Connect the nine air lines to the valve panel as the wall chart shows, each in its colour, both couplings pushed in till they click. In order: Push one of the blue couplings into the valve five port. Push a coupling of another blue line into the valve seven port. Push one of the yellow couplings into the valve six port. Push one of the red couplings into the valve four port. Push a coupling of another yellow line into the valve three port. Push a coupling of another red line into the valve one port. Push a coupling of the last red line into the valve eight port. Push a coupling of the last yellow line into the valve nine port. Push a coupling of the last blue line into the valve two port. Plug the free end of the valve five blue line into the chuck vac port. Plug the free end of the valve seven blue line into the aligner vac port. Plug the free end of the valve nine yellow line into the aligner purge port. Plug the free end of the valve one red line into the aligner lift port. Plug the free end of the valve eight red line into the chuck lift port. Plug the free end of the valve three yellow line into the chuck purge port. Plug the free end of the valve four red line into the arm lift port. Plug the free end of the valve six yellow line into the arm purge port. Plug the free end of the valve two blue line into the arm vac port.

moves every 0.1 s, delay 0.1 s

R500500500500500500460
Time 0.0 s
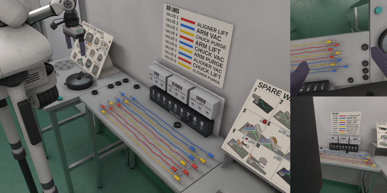C533 R420636556500600500432500574110e337612541

R509504496499498500460
R522511489496494500460
R534518482494491501500e523498521
R542522478493489500500e529501527
R546524477493488500500e534506531
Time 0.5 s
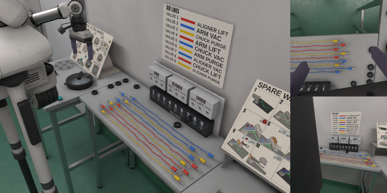C533 R430641550499600494426503567107e342610545

R546524476492488500460e537507530
R547524476492488500460
R547524476492487500460e540507525
R547523476493487500466e541512525
R547523476492488499500e542514522
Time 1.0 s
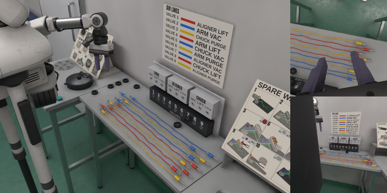C533 R457655536501598479411510545028e367614562

R547524477492488499500e543519521
R547524477493487500500e545518518
R547524476493487500500e543513513
R547524477492487499500e541509508
R547524477492488499500
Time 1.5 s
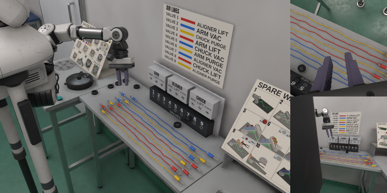C533 R481668522506594467403514522023e391620569

R547525478493488499500
R547525478493487500500
R547525478492487500500
R547526478492487499500
R547527478493487499500
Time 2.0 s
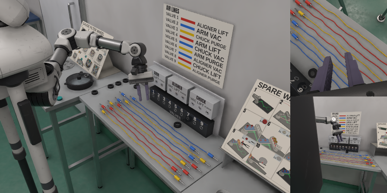C533 R503680511512589457401514500023e409626570

R547526479493487499500e539514494
R546526479493487500500
R546527479492487500500
R547527479492487499500
R547527479493487499500
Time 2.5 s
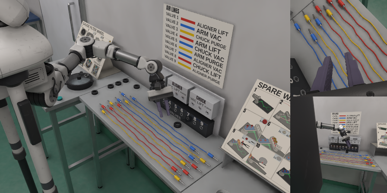C533 R527694498522583449404511476023e429635567

R546527479493487499500
R547527479493487500500
R547527480493487500500
R547527480493487499500
R546527481493487499500
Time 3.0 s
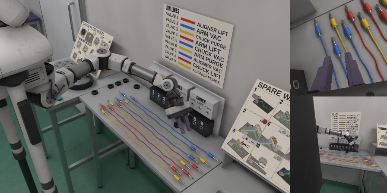C533 R551709486533576445412505453023e448647558

R542524483493488499500
R535520486494490499500
R523513491497494500500
R510506497499497500500
hold
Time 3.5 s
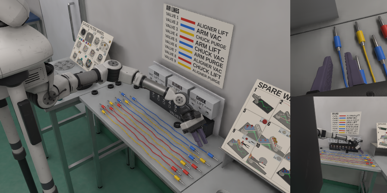C533 R568719477542571444420499440023e461657546

hold
hold
hold
R508499490500500499497
R515499480
R516501476501501500500
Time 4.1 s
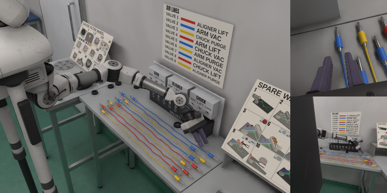C533 R569718477543571444421500439023e462658545

R514504481
R508508489
R503513496
R500515499
R500514499
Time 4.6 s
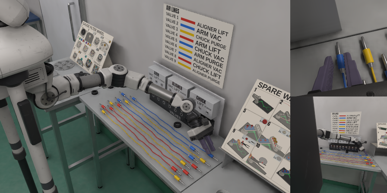C533 R575722468543571444420500440020e468660537

R500509500
hold
hold
R500501500500500500480
hold
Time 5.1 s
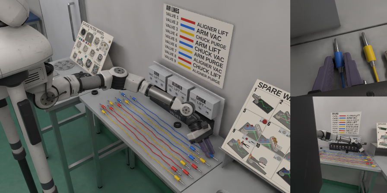C533 R575725468543571444420500440020e469662536

hold
hold
hold
hold
R500485502500497500500
R499469505500492500500e497465510
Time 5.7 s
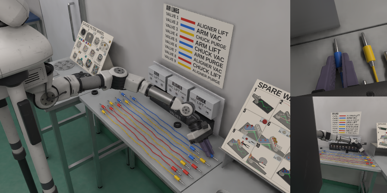C533 R575725468543571444420500440013e468662536

R494466511500487500500
R487475518500483500500
R482487524500482500500
R481495525500482500500
R483499521500485500500
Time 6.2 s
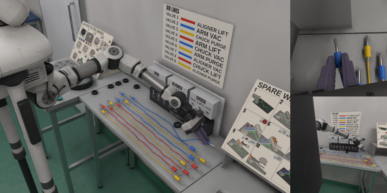C533 R569713477557571458440501420013e464638543

R488498515500489501500e500452480
R490499513500491501500e497472489
R490500512500491501500e491495507
R487500515499489501500e482516527
R483499521499484500500e475528537
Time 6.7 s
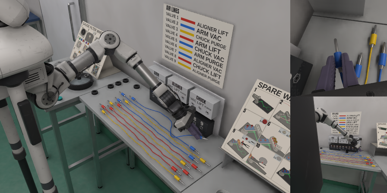C533 R562712486564571471459500409013e459621543

R481497526500481499500e474527534
R480496527500481499500e475519527
R479497527500481500500e479515520
R478498527500480500500e481510516
R478498527500480500500e483506513
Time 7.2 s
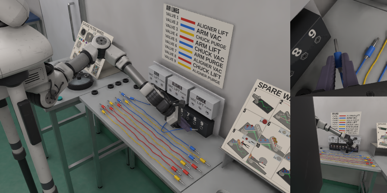C533 R552711499570571492489500401013e449630555

R478498527500481500500e484504511
R477499527500481500500e486503509
R477499527500481500500e488502507
R477498527500481500500e489501506
R476498527501481500500e490500505
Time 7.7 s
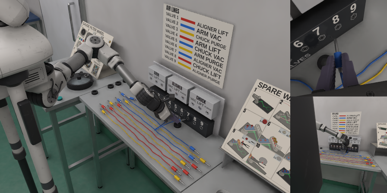C533 R540710514569571517524500403013e440632561

R476499528501480500500e491499504
R477500528500480501500e493500503
R482503528500482501500e493502504
R490508527500486500500e496505503
R496509521500490500500
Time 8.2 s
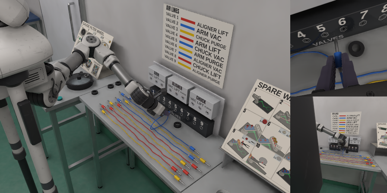C533 R530710529559571539555500417013e435632564

R499505510
hold
hold
hold
hold
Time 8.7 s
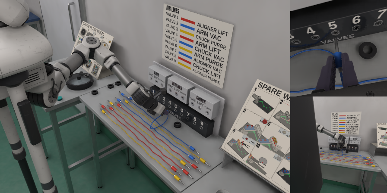C533 R529712533556571543561500420013e435634564

R501507499
R501514499
R500512499
R501504500
R504500503
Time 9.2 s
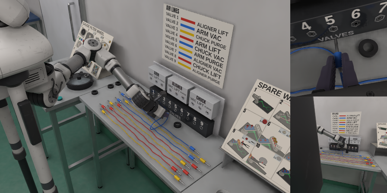C533 R530716533556571543560500420013e436637564

R509500507
R511500509
R512499510
R511499509
R511500509
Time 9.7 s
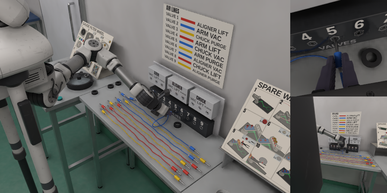C533 R535716537556571543560500420013e437637564

R512500509e504498498
R511500509
R512500510
R513500510
R511500508
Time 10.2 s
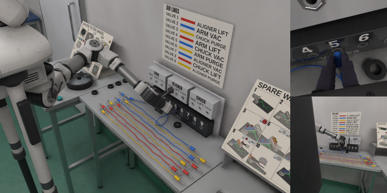C533 R540716541556572542561500420013e439637563

hold
hold
R502500502
R500500499
R499500499
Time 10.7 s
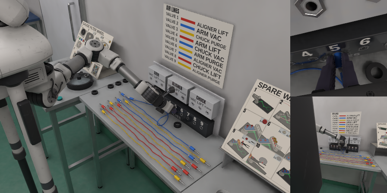C533 R540716541556571542561500420013e439637563

hold
hold
R499500499500500500514
R499500499500500500510
hold
hold
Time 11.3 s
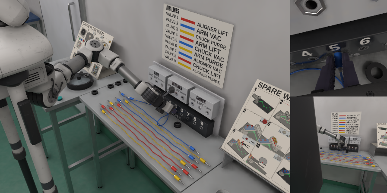C533 R540716540556571542560500420026e438638563

hold
hold
hold
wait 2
R495485494500503500500
R490472487500507500500e487477502
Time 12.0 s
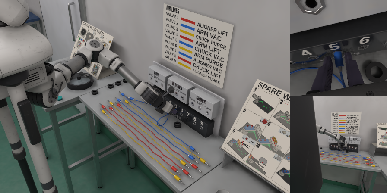C533 R540716540556571543561500420023e438638563

R492475482500512500500e486478502
R500487478500517500500e491487501
R506498478500519500500e493494502
R508503478500520500500
R508505478500520500500
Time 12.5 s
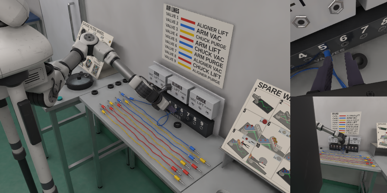C533 R538707531565571528540500408023e433629564

R508504478500519500500
R508505478500519500500
R508505478500520500500e504495497
R507504478499520500500e506491495
R506504477499519500500e506490495
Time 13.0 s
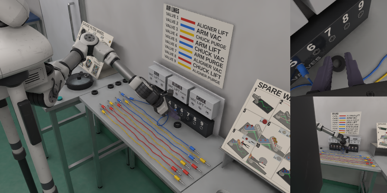C533 R542710518571571501501501400023e434628563

R507504478500519500500e509489493
R506505478500520500500e511487491
R506505478500520500500e516483486
R506505478500519500500
R506505478500519500500
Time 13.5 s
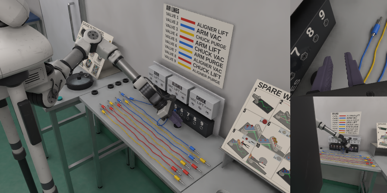C533 R545712506567571476466500406023e441620557

R505505478500519500500
R506503479500519500500e538464449
R506502479500520500500e531479458
R504504479500520501500e524495472
R503505480499519501500e518506485
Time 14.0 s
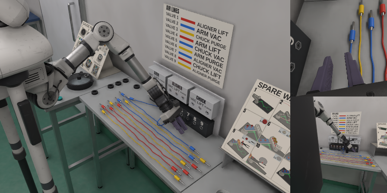C533 R548714495556570456438501422023e455607538

R503504482499516501500e513510493
R502504486500512500500e509510497
R501502492500507500500e505506498
Re501502500
R500500500
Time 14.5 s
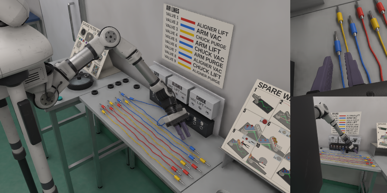C533 R549716487542571443420500440023e462611534

hold
R501501499500500500497
R508502491e504507499
R514505483501500500500e510511495
R516508481e513512491
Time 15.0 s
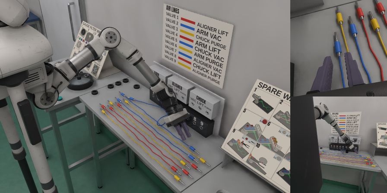C533 R550716486542571443420500440020e462612533

R513509484e512510490
R508512491500500499500e509512495
R503513496e505511500
R500514499e503512503
R500514500
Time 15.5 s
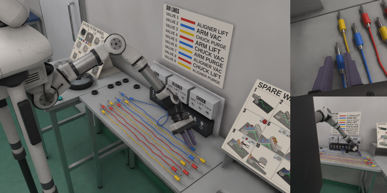C533 R556722479542571443420501441020e468618530

R500509501
hold
R500504500501500500481
hold
hold
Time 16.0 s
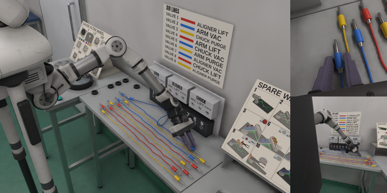C533 R556725479542570443420501441020e468621531

hold
R502504502
hold
hold
hold
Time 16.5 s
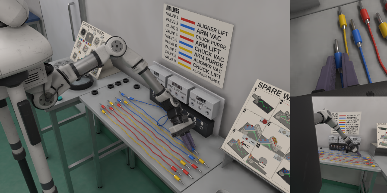C533 R555725478542570443419500441013e468621531

R503490503501494500500
R503477504501488500500
R502470505500484500500
R499474508500482500500
R498485511500481500500
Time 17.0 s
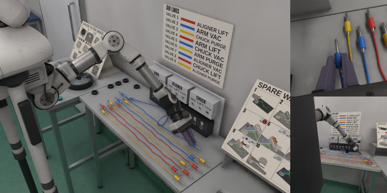C533 R556717480550571450429501430013e465613531

R497495514500481500500
R496499516500481500500
R495499516500482500500
R494499516500482499500e483526532
R494500516500481499500e483533532
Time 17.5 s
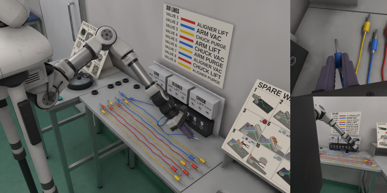C533 R555713487564571470457500410013e457614541

R495500516500481500500e485534527
R495500516500481500500e489531520
R494500516500481500500
R494500516500481499500
R494500516500481500500
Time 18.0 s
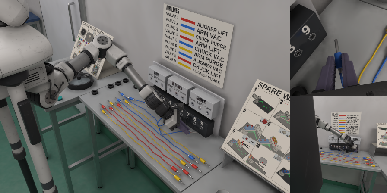C533 R552713496570571494490500400013e450629554

R494500516500481500500
R493500516500481500500e504502497
R492500516500481500500
R493500516501481500500
R493500516500481500500
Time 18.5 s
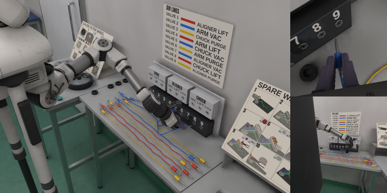C533 R548713506568571520529500404013e451633554

R494503518500481500500e509499493
R496505519500482500500e510498492
R498506517501485500500e509502493
R499508514500488501500e507506495
R500505508500493500500
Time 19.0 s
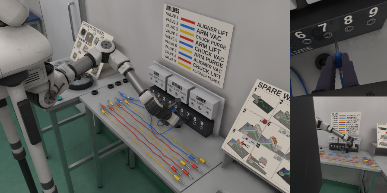C533 R546715514559570539555500417013e455634551

R500501503
hold
hold
hold
R501500500
R502499501
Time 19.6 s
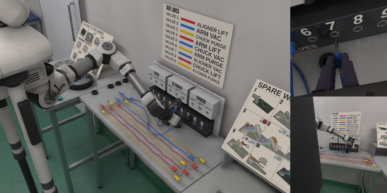C533 R546716516557570543560500420013e456635550

R506499504
R509500507
R510501508
R511500509
R511500509500500500500
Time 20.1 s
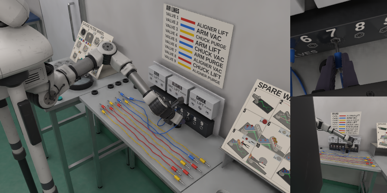C533 R549716519557570543560500420013e456635550

R511500509
R512500509
R513500511
R511500509
hold
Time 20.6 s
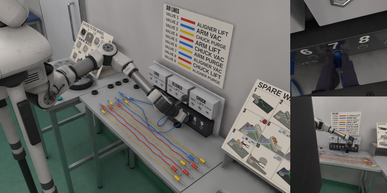C533 R554716522556571542560500420013e457637550

hold
R502500502
R500500500
R499500500
hold
